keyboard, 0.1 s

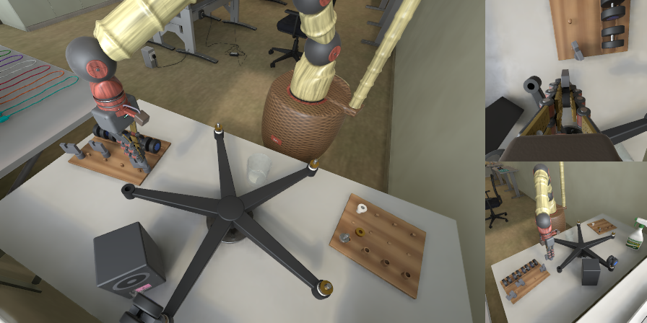R -283 501 423, 0 100 0, 39 0 92, 11. Base. Camera 679, 4 78 63, 100 -6 0

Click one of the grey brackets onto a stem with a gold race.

> d22 r3 s15 x10
